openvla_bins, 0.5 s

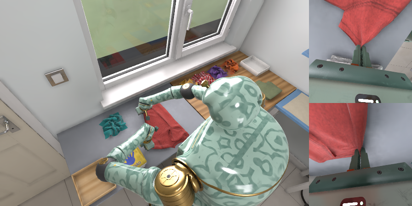R -85 68 1249, -12 33 94, -86 44 -26, 4. L -54 282 1063, -5 61 79, 55 67 -49, 3. Base. Camera 1049, 5 -61 -79

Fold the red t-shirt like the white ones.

129 126 126 128 128 128 8 130 124 125 128 128 128 12 128 128 128
